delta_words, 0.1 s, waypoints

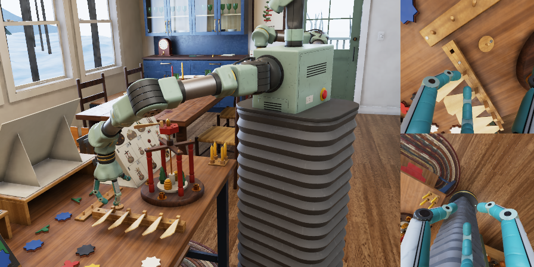R 293 316 1813, 0 100 0, 96 0 -29, 44, tips 0 -30 146, 26 15 147, -26 15 147. L -328 591 1145, 1 100 6, 32 -6 94, 93, tips 0 118 122, 19 -11 147, -20 -11 147. Base. Camera 672, -1 30 95, 100 3 0

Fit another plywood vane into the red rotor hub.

R right 1 tipaway 0 open 1t500499500i501500500m500500500 L right 3 down 18 away 2 cw 1 open 1t500500500i500501501m501501500 B500500500
